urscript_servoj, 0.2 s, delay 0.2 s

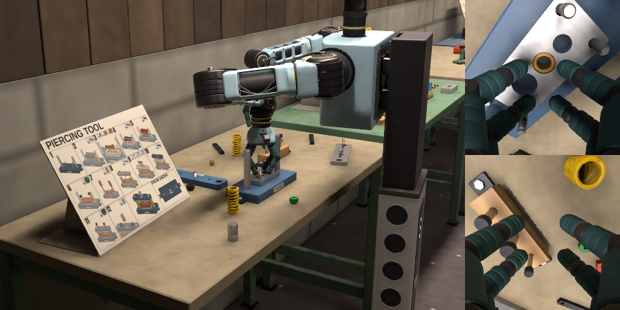R joints 91 63 -99 117 -94 82 -84, 423 -239 120, 0 0 -100, 75 -67 0, 30, tips 19 -23 131, 19 23 131, -19 23 131, -19 -23 131. L joints 85 25 -107 122 -104 77 130, 308 34 59, 0 1 -100, 86 51 0, 25, tips 19 20 130, 19 -20 131, -19 -14 129, -19 14 129. Torso joints 739. Base. Camera -301 1716 665, 37 -88 -30, -92 -38 -1
servoj([1.5813, 1.0914, -1.7292, 2.0344, -1.6343, 1.4344, -1.4670]) # right
rq_move(187) # right
set_thumb([0.019, -0.023, 0.131]) # right
set_index([0.019, 0.023, 0.131]) # right
set_middle([-0.019, 0.023, 0.131]) # right
set_ring([-0.019, -0.023, 0.131]) # right
servoj([1.4805, 0.4419, -1.8605, 2.1379, -1.8196, 1.3467, 2.2714]) # left
rq_move(199) # left
set_thumb([0.019, 0.020, 0.130]) # left
set_index([0.019, -0.020, 0.131]) # left
set_middle([-0.019, -0.014, 0.129]) # left
set_ring([-0.019, 0.014, 0.129]) # left
set_torso([0.739])
set_base([0.000, 0.000, 0.0000])

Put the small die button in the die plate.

servoj([1.5805, 1.0914, -1.7298, 2.0343, -1.6351, 1.4334, -1.4669]) # right
rq_move(186) # right
servoj([1.5117, 0.4478, -1.8410, 2.1549, -1.7805, 1.3610, 2.2718]) # left
rq_move(194) # left
set_index([0.019, -0.021, 0.131]) # left
set_middle([-0.019, -0.021, 0.131]) # left
set_ring([-0.019, 0.021, 0.131]) # left
set_base([0.000, 0.000, 0.0001])
